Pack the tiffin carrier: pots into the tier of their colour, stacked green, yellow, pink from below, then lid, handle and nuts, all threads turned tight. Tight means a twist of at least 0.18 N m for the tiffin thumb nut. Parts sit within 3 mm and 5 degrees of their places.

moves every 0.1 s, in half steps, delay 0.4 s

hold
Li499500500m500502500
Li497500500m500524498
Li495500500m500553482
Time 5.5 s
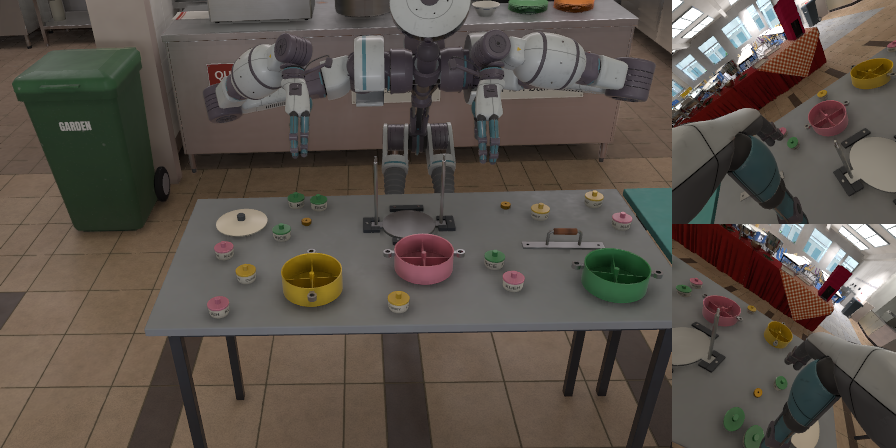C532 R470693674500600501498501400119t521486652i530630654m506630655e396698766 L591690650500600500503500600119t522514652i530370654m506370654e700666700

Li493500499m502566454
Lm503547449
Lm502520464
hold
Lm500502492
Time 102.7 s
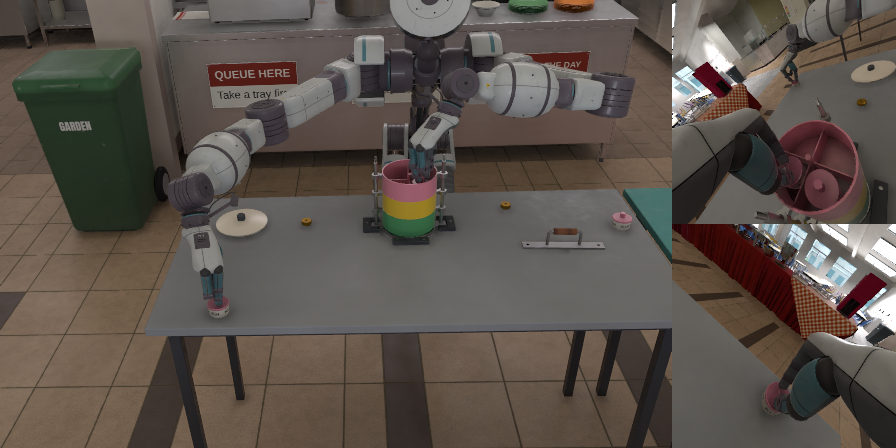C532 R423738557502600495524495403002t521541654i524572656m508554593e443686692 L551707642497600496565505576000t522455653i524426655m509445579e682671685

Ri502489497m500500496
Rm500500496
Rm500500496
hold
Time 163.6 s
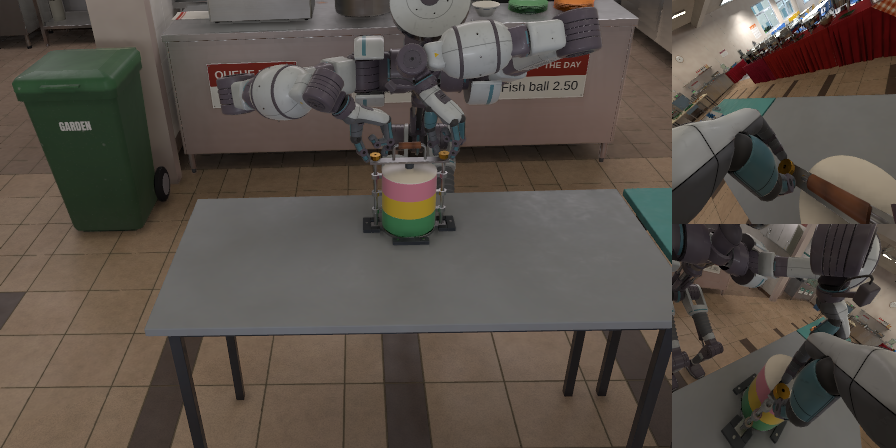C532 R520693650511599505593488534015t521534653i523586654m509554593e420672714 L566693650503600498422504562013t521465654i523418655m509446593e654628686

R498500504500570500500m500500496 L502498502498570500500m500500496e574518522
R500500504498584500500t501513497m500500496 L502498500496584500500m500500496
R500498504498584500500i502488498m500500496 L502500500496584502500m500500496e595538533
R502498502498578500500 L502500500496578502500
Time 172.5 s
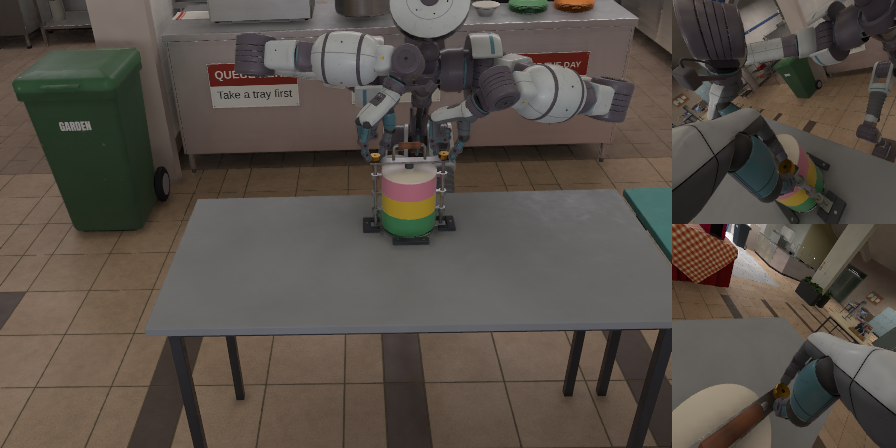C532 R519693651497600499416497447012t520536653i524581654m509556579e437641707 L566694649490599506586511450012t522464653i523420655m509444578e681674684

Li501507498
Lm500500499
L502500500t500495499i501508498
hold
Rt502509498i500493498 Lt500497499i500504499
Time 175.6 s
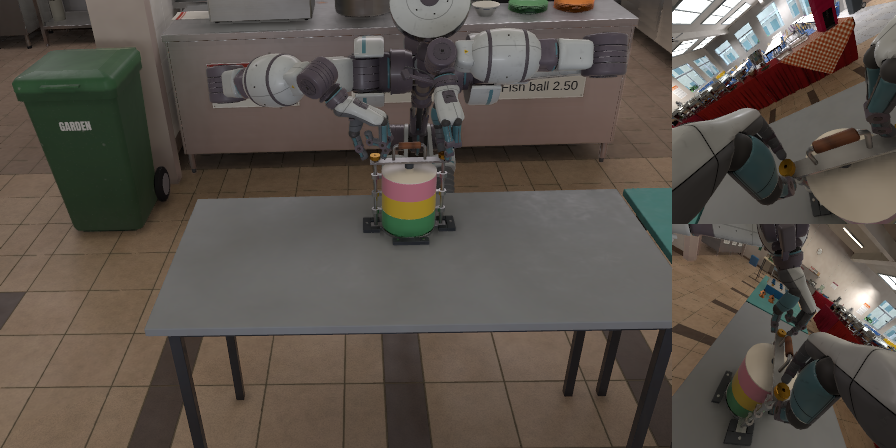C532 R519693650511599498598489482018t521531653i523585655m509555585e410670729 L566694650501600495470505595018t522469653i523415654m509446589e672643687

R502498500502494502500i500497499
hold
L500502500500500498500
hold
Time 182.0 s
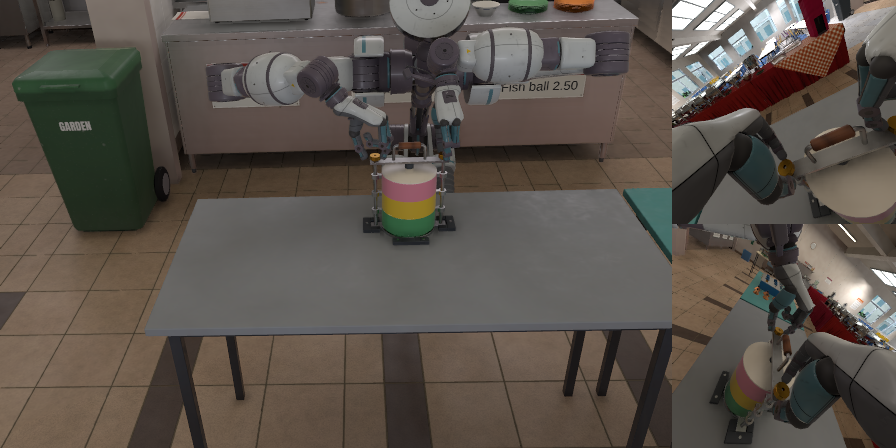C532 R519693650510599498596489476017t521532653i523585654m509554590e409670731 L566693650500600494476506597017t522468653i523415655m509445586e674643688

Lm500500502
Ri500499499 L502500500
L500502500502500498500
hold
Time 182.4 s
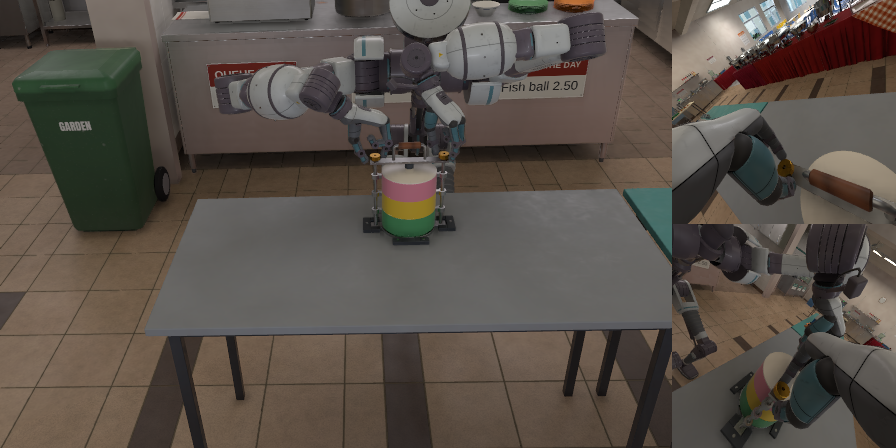C532 R519694650512599504594488533018t521532653i523585655m509554591e419672715 L566694650502600498424502565018t521469653i522415655m509445591e655629686

Rt501501500m500500502 Li500503500
Rt501505500i500501500 L500500500500502500500t500496501i501506500
R502500502500504500500t500505500 L500500500500504500500
R502500502500506500500t500501500 L500500500500506500500t500495500i500502499
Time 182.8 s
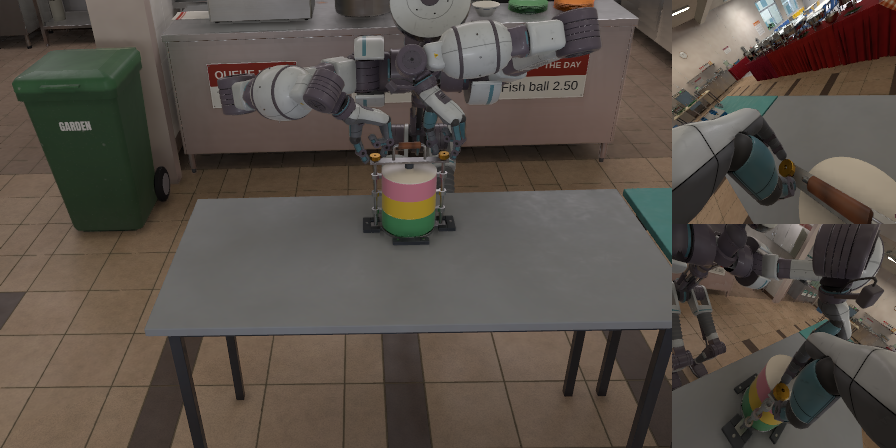C532 R519693650511599505592488538017t521532653i523584655m509555591e421672713 L566693650503600498419503559018t521469653i522415655m509446593e653628686

R500500502500508500500t500502499i500496499m500500499 L500500500498508500500t500499499i500504499
R500500500500512500500t501508498i501491499m500500496 L500500500498512500500t500496498i501508498m500500498
R500500500500518500500t502514496i502486497 L500498500500518500500t501492497i502512497m500501496
R500500502500530500500t501514496i502487497m500500496 L500498500500530500500t501486497i503516496e527498511
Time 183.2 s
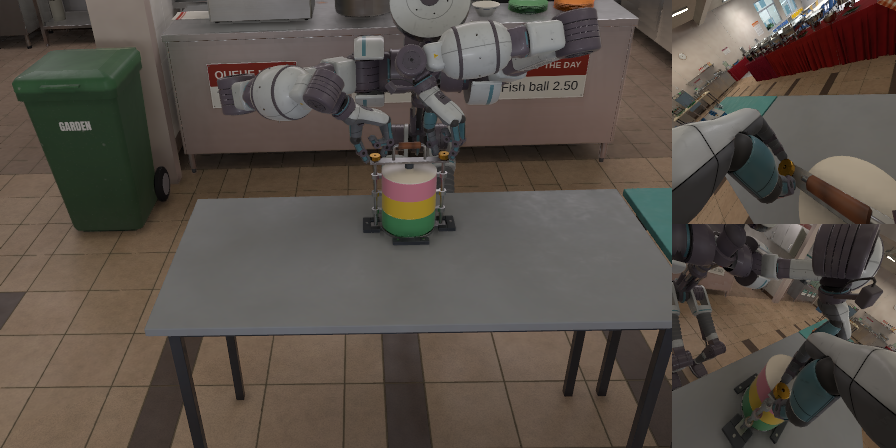C532 R519693650511599505592488536014t522535653i523585654m509554593e420672714 L566694650503600499420503560014t521466654i523419655m509446593e653628686

R500498502500546500500t501515496i501487496m500500496 L500498502498546500500t501485496i503517495m500500496
R498498504500566500500m500500496e456488566 L500498502496566500500m500500496
R500500504498582500500i502487497m500500496 L502500502496582500500m500500496
R500498504498584500500t503514496m500500496 L502498502496586500500m500500496e595534533
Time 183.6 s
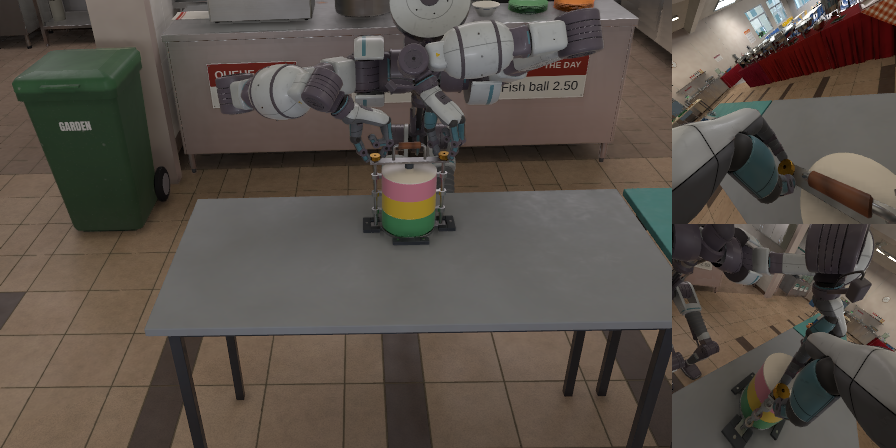C532 R519693650511599504595489528011t522536653i523581654m509555590e418672716 L566694650503600498426504567012t522465653i523420655m509446591e655628687

R500498502498578500500e471478559 L502498502498580502500m500500496
R500500502498574500500m500500496 L502498500498574504500
R502498502498574502500 L502498500498574504500m500500496
R502498502500574502500 L502498500498574504500e577556533
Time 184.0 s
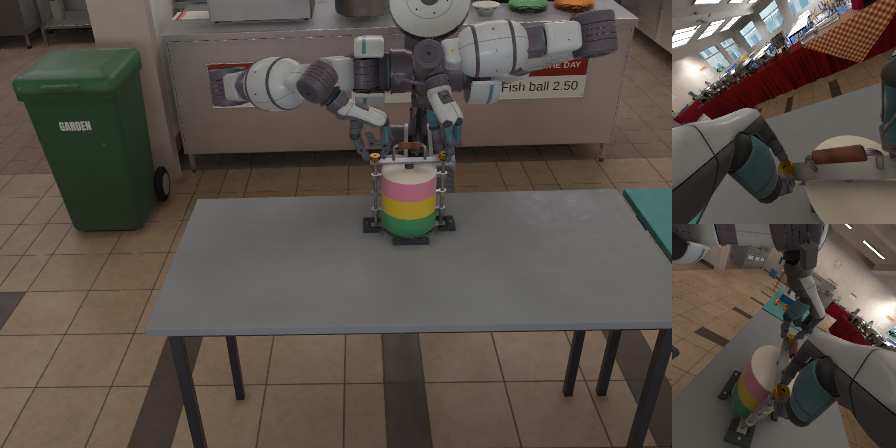C532 R519694650510599500598490482010t520537652i523581654m509555585e410670728 L566694650503600495465506593010t521464652i524420655m509446586e669631691

R502500502502574502500m500501499 L502498498498572504500
R502500502502572502500e515490472 L502498498500572504500t502486497i502517495m500498499
R502500502502572502500 L502498498501572506500
R502500500502572502500 L502498498501572506500
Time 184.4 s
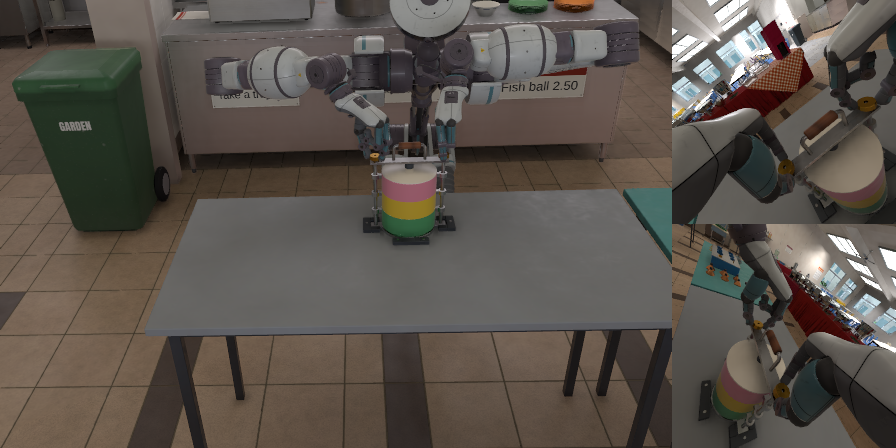C532 R519694650507600494572491432010t521537652i524581654m509555580e406665738 L566694650500600492522508597010t521464652i524420655m509446581e687641697

R502498500502570504500 L502498498502572504500e518548500
R502498500504570502500 L502500498502572504500t502488497i502515496
R500500500506572503500 L500498498502570504500t502490497
R502500500506574503500e566452431 L500498496504574502500t501491498i502513497e474552465
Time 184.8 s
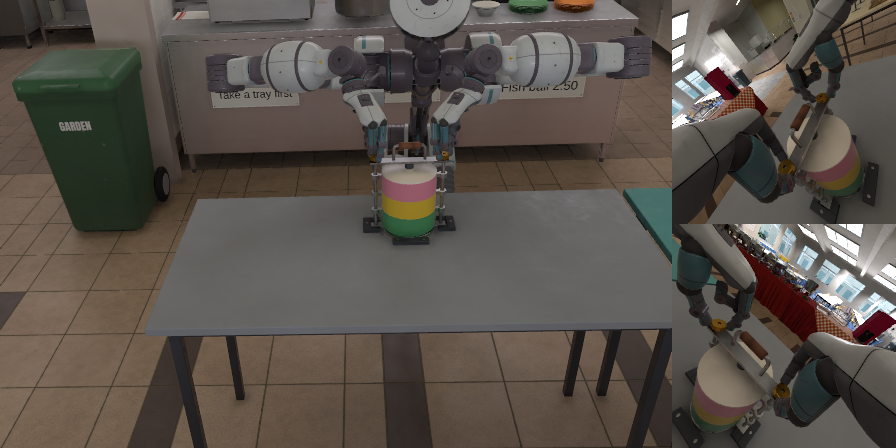C532 R519694651503600493526492404011t521537652i524581654m509556579e409662733 L566694650495600493569509572011t521464653i523420655m509444579e698652702

R502498500506580503500 L500500496504580502500t501491498
R502500500506584501500e578458428 L498498498502586502500t500492498e440544441
R502500498506576501500e573456444 L498500498502580500500t500493498i502512496
R502498500506560503500t504515497i501488497e558448466 L498498498502570498500t500494499i502512497
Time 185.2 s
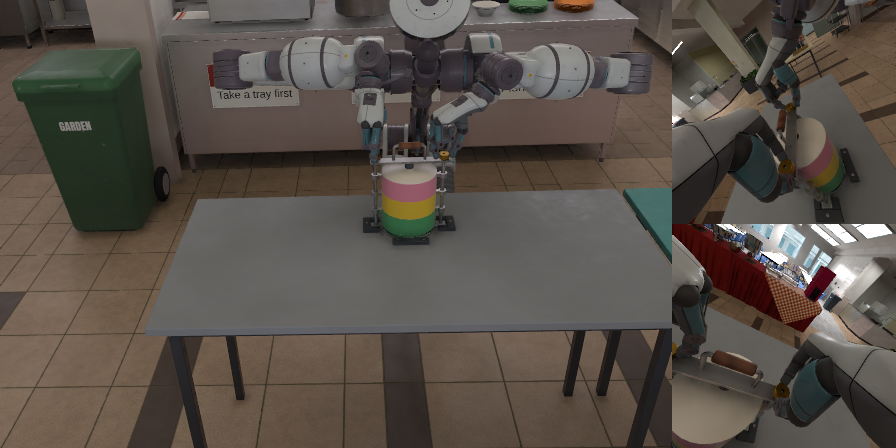C532 R519694651500600494474495404011t521536652i524580654m509556579e418655721 L566694649490599496596511527012t522464653i523420655m509444579e699663699

R500498500504534502500e538460484 L498498500502544498500i502511497
L500498500502518498500t500491498i502515496
R500500502502502502500 Lt500490497
Li502514496
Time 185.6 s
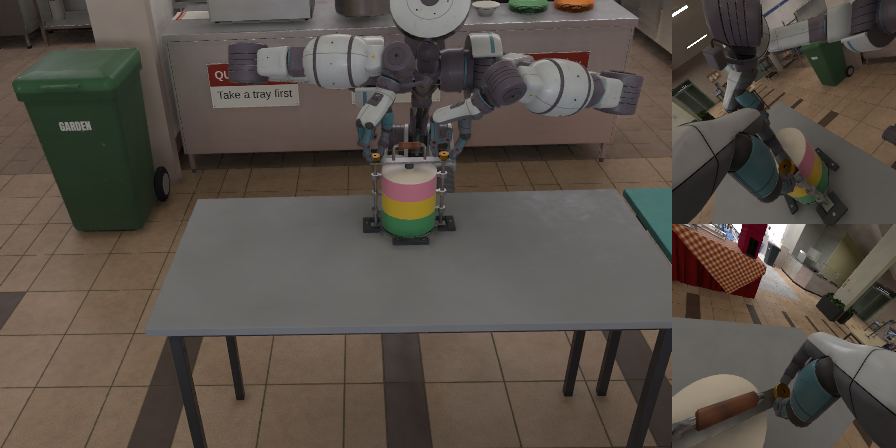C532 R519694650498600498425497434011t520536652i524580654m509556579e433646708 L566694649489599503594511468012t522464653i523419655m509444579e688672689

Rt502514496i501490497 Lt501492498i502511497
R500500500502498500500t501506499i501496499 Lt500497500i501505499
R500500500500496500500t500499500i500501500 L502498498500498500500t500501500i499500500
R500500500500492500500 L502500498500492500500t500501500i499500500
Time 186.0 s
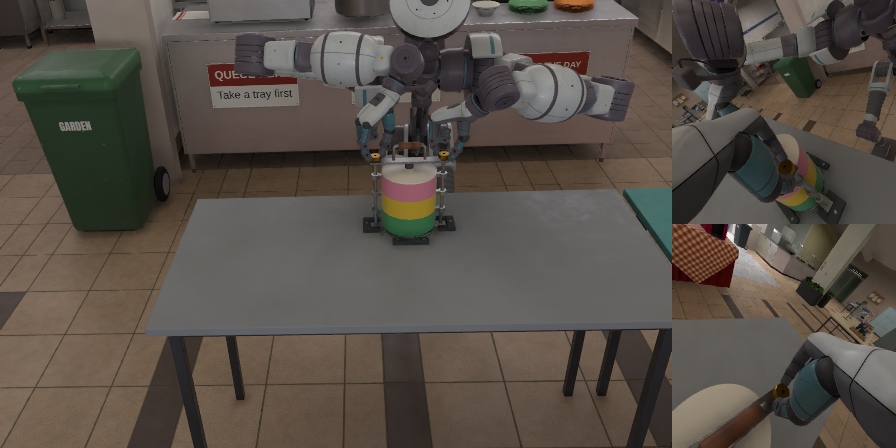C532 R519693651497600499416497446011t522536653i523580654m509556579e437641707 L566694649491599506586511450012t522464653i523420655m509444579e681673684

R500500500500486500500t500499500 L502500500500486500500t500501500i500500499
R500500500500468500500i500501500 L504500500500470500500t500501500i500500499
R500500500498448500500t500498500i500502500e456514537 L504500500500448500500t500503500i500499499e554484536
R500500502498430502500 L504500504500430500500i500498500
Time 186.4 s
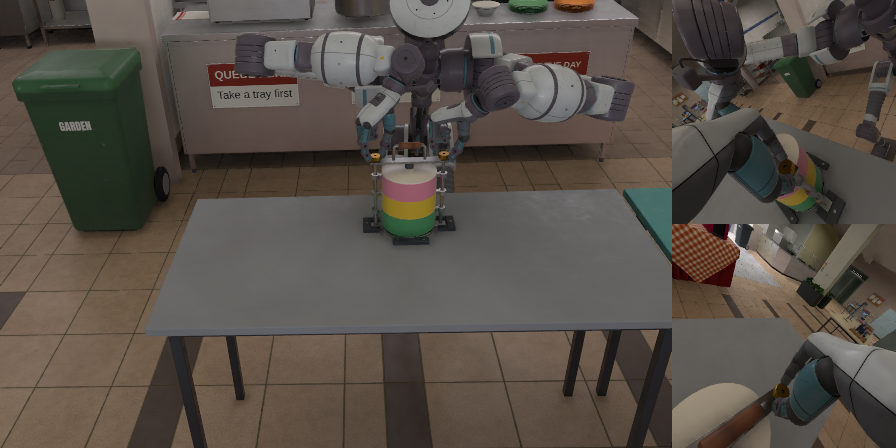C532 R519693651497600499417497445013t522535653i523581654m509556579e437641707 L566694649491599506586511450013t522465653i523419655m509444579e681673684

R498498504496416502500 L501498506500422502500e568464558
R498500504494412499500t500498500m500499503 L501498506498420502500
R496500502494418497500m500500507e429550575 L500498504498424500500
R496500500496422498500m500500507 L498500504500428500500i500501500
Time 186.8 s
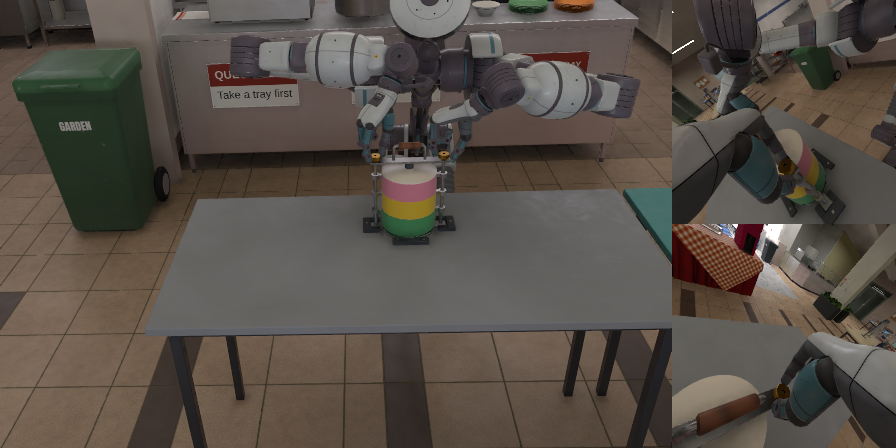C532 R519694650497600499432497427016t522533654i523583654m509556579e432643711 L566694648490599504595510472016t522466653i523416655m509444579e688671689

R496500500496424498500m500499506 L498500502500430500500
R496500500496424496500m500500503e457546558 L498502502498430500500i499500500m500501506
R496500498496424496500m500500503 L498500504498430500500i500499500m500500507e483476494
R496500498496426496500i500500501m500500503 L498498504498430498500m500500507e471514469
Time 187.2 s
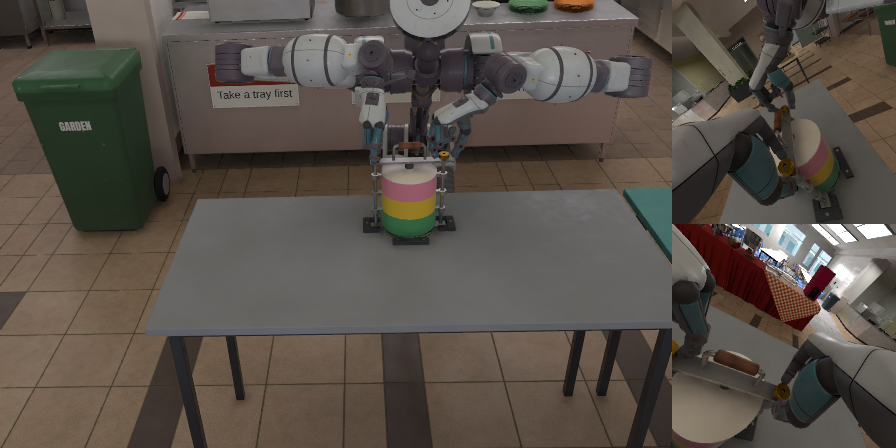C532 R519694651498600494487494401018t522531654i523584654m509555582e417652725 L567694649490600498595510528019t522468653i523414655m509444579e699662700

R496500498498428496500 L498500500500430498500i500500499m500499505e458510459
R496502496500428496500 L496502498500432498500i500501500
R496500496501426494500 L496500500500432496500m500500503
R496500498500424496500m500500501 L496500502502430496500
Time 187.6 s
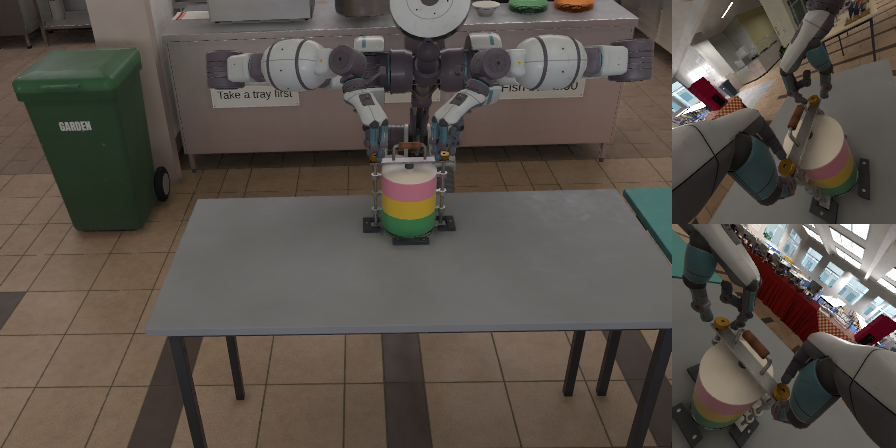C532 R519694651502600493542492410018t522531654i523584654m509555588e408661736 L566694650493600494569509572018t522468653i522415655m509445584e699653702

R498500496500424496500 L496500500502430498500t500501501m499500502e425450468
R501500494502418498500i500500499e531516437 L498502500502424498500m499500502
R501500494504408498500 L498500500504414496500
R503498494502412498500e556506416 L496500500504418496500m500501501e403448471
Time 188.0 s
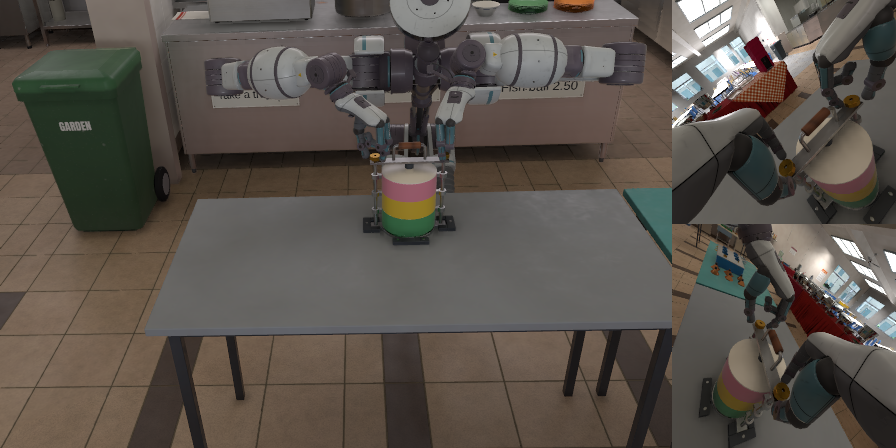C532 R519694651508600495583490445018t522531654i523585655m509554591e407667736 L566694650497600493525508596018t522468653i523415655m509444589e689652694

R502502496502430500500i499500500 L496502500502436496500m500501501e423442489
R502498500502456502500i499499500 L500498502500460498500m500501501
R504498502502482502500 L502496504500482498500
Lm500500501
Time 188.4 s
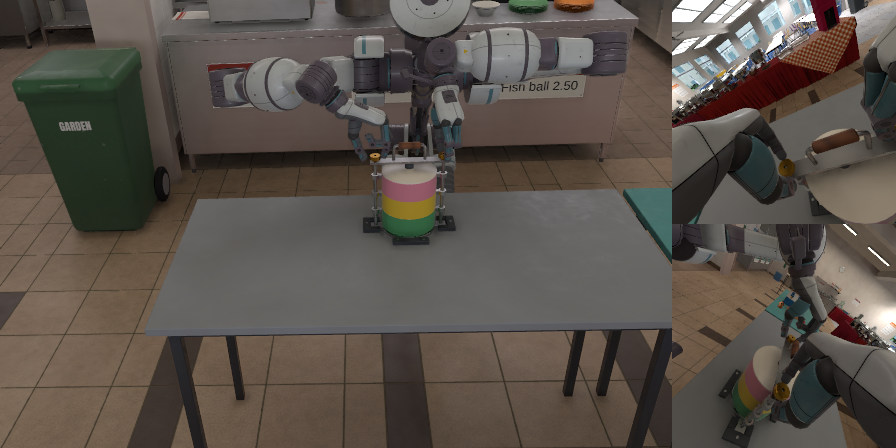C532 R519693650511599501599489503019t522531654i523585655m509554591e413671724 L566693650500600495468505595019t522469654i523415655m508444591e672642687

Ri500499500
Rm499500501
hold
Rt500503500i500498500m500500501 Lt500497500i500503500
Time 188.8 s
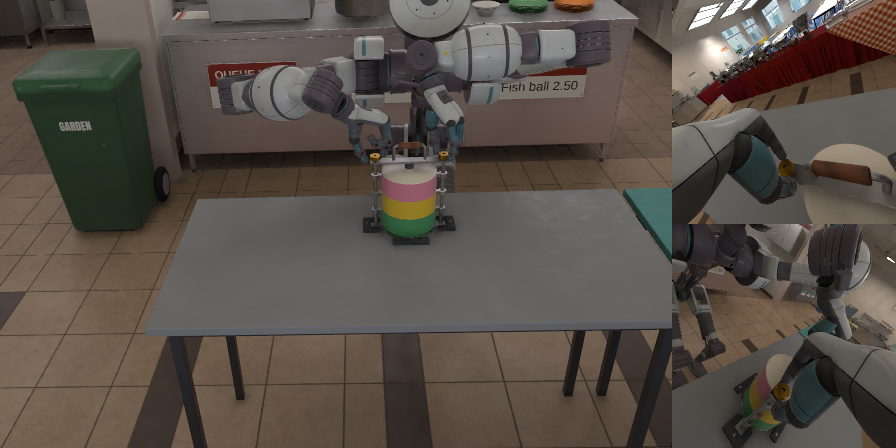C532 R519693650511599505592488538019t522531654i522585655m509554591e420672714 L566694650502600497440504580019t522469654i523415655m508446592e661635685

Rt500506500i501495500m500500501 L500500500500502500500t500494500i501506500
R502498500500504500500 L500500500500504500500t500494499i501505499m500500499
R502500500500506500500t500501499i500498499 L500500500500506500500t500489497i501510497m500500496
R500500500500508500500t500505498i500494498m500500498 L500500500500508500500t501487496i502513496
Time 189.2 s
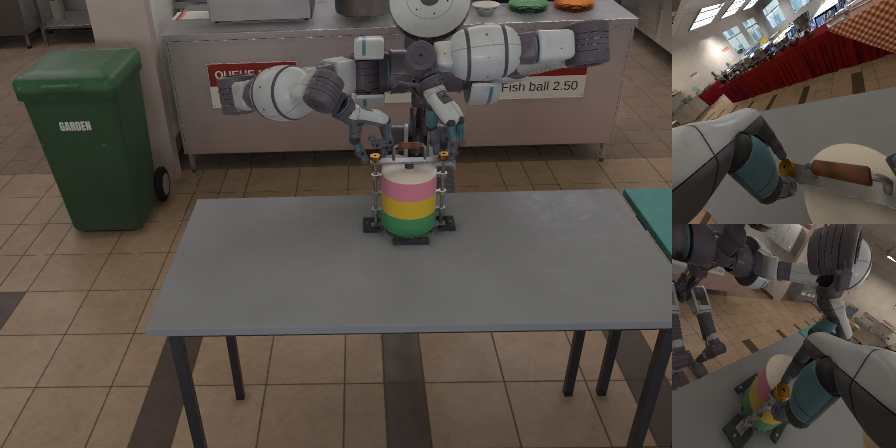C532 R519694650510599506592488537018t522531654i523585655m508554592e421672714 L566694650503600497439504579019t522469654i523415655m508446593e661635685

R498500500500514500500t501512497i502489497m500499496 L500500500500514500500t501486496i502515496m500500496e511498507
R498498500500520500500t501515496i502485496 L500498500498520500500t501486496m500500496
R498498502500532500500m500500496 L500498500498532500500t501485496i502515496m500500496
R500498502500546500500t502514496i502485496m500500496e464492550 L500500500498544500500m500500496
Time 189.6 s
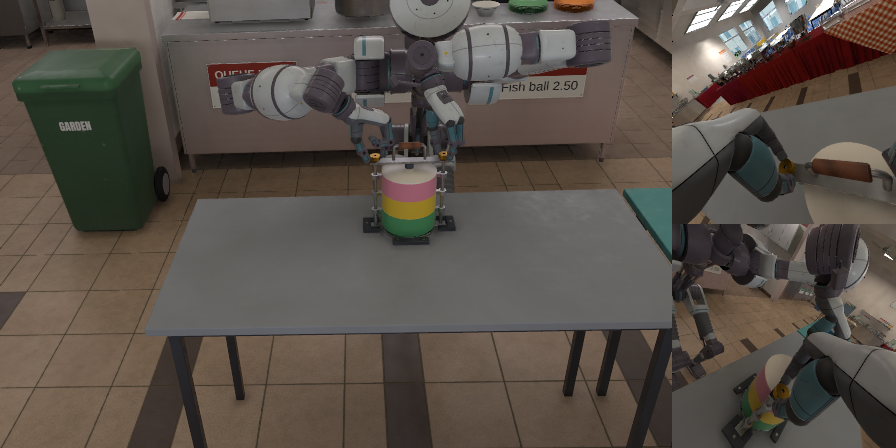C532 R520693650510599505593488535013t522534653i523582655m508554593e420672714 L566694650503600497442504582011t522464653i523419654m508445590e662635685

R500498504498566500500m500500496 L500498500498556500500m500500496e564518523
R498498504498584500500m500500496 L502498500496566502500
R500498504498586500500m500500496 L502498500496566502500m500500496
R500498504498578500500 L502500500498560502500e567538528
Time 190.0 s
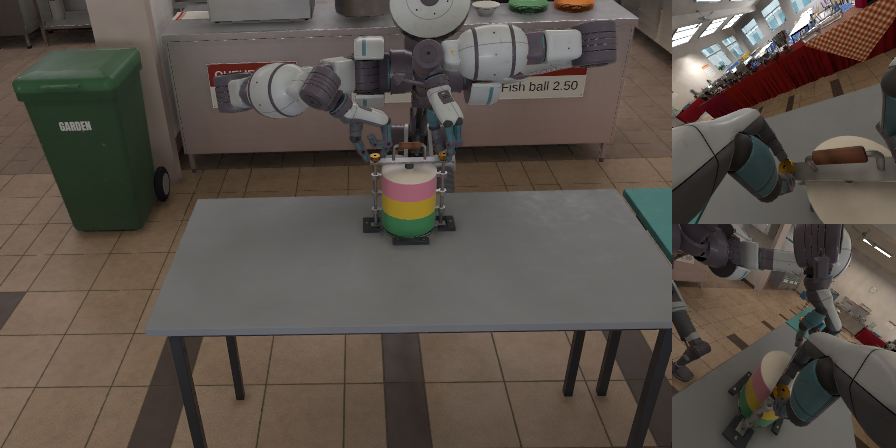C532 R519694650511599504598489515010t521537653i523581654m509554588e417672718 L566694650503600496459505591011t521464653i523420654m508445585e666636687

R500498504498574500500m500500497 L502500500500556502500
R500498504500574500500e491472529 L502498500500556504500m500499498
R502498502500574502500m500501498 L502500500500556504500
R502498502500574502500e509482489 L502500500498556504500e549540526
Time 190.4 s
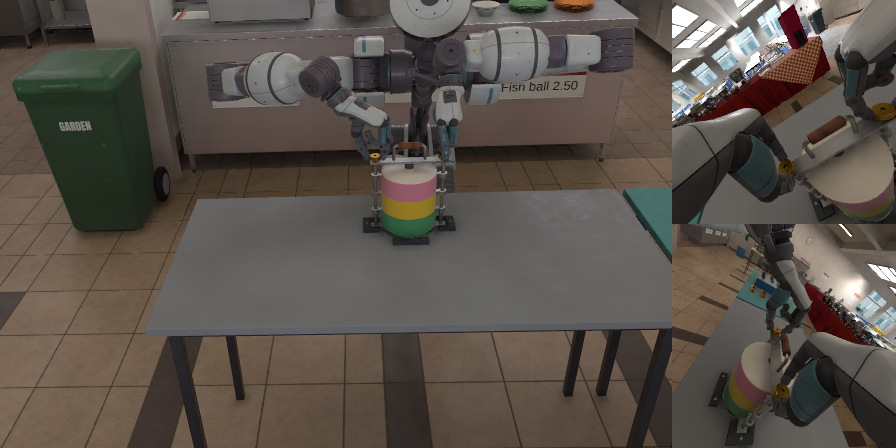C532 R519694650509600497590490458010t521536653i524581654m509554583e409669732 L566694650501600492505508600011t522463653i523420655m509445581e680642692

R502500502502578502500m500502498e516498466 L500498498500558504500
R502500502502582502500 L500500498500562504500
R504498500504588502500 L502500498502566504500
R504498500504592502500e561444424 L502498498502570504500
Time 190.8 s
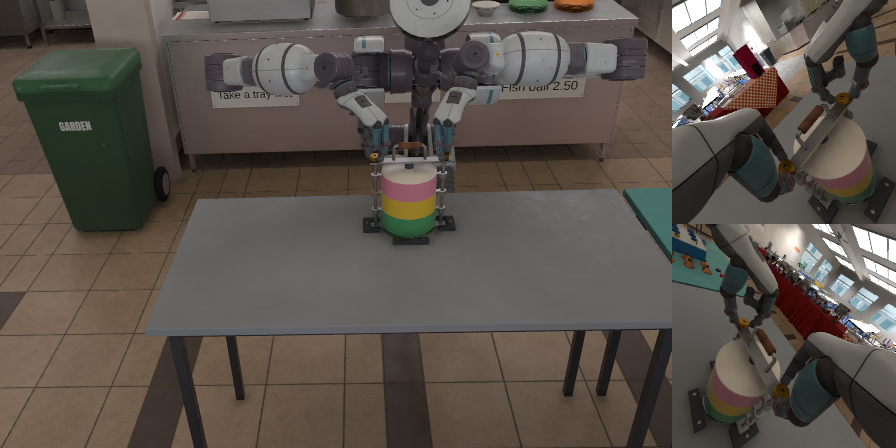C532 R519694650505600494556492417011t521536653i523581654m509554580e406663738 L566694650497600492545508589011t522463653i523419655m509444578e692650698

R502498500506594503500 L500500498502572504500
R502498500506598503500 L500500498502574502500e487546476
R502498498506600503500 L498500498502576502500
R502498498506586503500e582450433 L498500498502578502500
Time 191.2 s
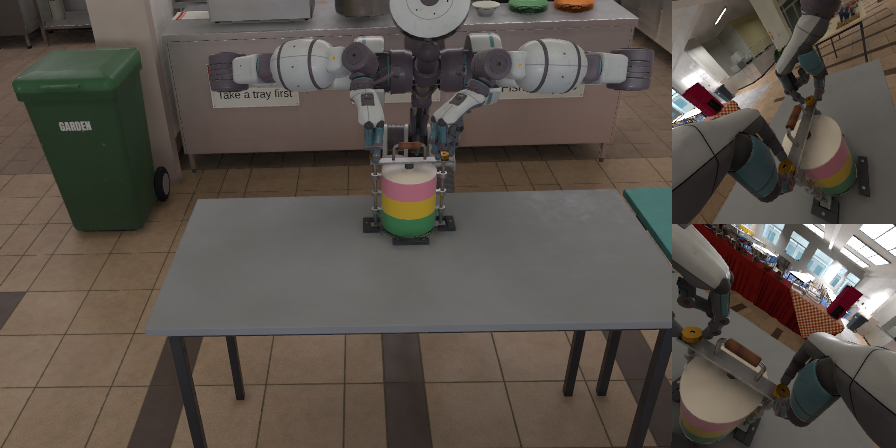C532 R519694651501600494496494400011t521536653i523581654m509556578e412660729 L566694649492600494581510558011t521463653i523419655m509444578e699659701

R504498500504566502500e567444459 L498500498502582502500
R502498502502542502500e544452481 L498498500502572500500
R500498500502518502500 L498498500502554498500
L498498502500532498500
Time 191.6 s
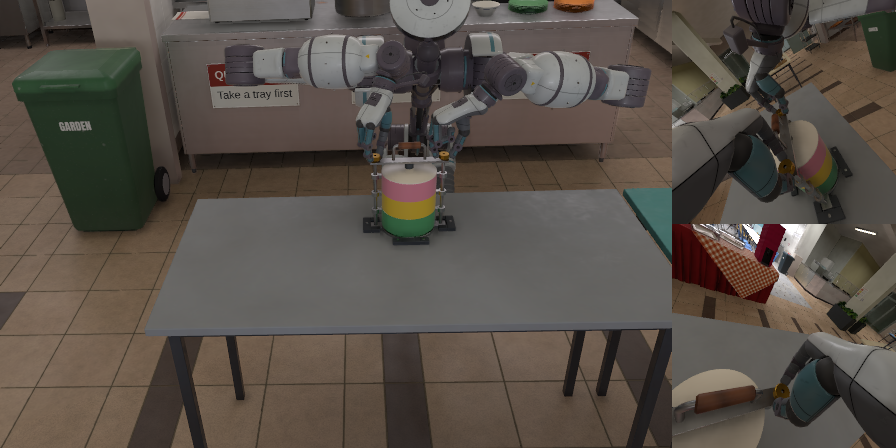C532 R519694651499600498432497427011t521536653i524580654m509556578e428650712 L566694649489599499599511507011t522463653i523419655m509444578e697669696

L498500502500514498500
hold
hold
hold
